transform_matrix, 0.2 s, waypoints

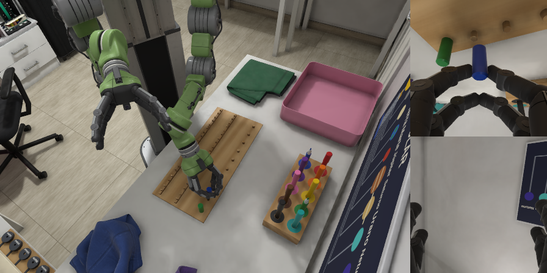R 535 -193 1184, 97 -11 -21, 9 99 -10, 126, tips 18 -74 147, 18 74 147, -18 74 147, -18 -74 147. L 584 -52 840, 58 12 -81, -20 98 0, 11, tips 18 15 146, 18 -13 146, -18 -5 143, -18 7 143. Base. Camera 942 -183 1634, -57 21 -80, 43 90 -7
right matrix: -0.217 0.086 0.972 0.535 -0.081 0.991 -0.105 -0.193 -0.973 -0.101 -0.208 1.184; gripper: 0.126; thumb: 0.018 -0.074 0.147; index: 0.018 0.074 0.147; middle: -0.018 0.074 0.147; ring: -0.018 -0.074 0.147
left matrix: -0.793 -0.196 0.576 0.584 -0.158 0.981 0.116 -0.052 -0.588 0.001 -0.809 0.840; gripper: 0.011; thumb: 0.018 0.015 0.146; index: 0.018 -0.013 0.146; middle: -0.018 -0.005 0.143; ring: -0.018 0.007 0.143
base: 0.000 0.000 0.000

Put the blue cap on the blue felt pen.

right matrix: -0.217 0.086 0.972 0.535 -0.081 0.991 -0.106 -0.193 -0.973 -0.102 -0.208 1.184
left matrix: -0.789 -0.228 0.571 0.590 -0.183 0.974 0.135 -0.017 -0.587 0.002 -0.810 0.869; gripper: 0.000; thumb: 0.018 0.001 0.141; index: 0.018 0.006 0.138; middle: -0.018 0.006 0.138; ring: -0.018 -0.003 0.138
